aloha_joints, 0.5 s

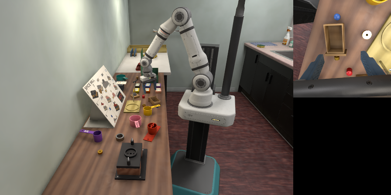R joints 93 18 129 -8 38 46, 20 -370 113, -8 9 -99, 73 -67 -12, 76. Torso joints 545. Base. Camera 1231 92 704, -83 -34 -45, -36 93 -2
[1.630, 0.308, 2.257, -0.134, 0.664, 0.795, 0.69, 0.545, 0.000, 0.000, 0.000]

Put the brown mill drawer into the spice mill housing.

[1.740, 0.405, 2.207, -0.167, 0.612, 0.761, 0.69, 0.545, 0.000, 0.000, 0.000]
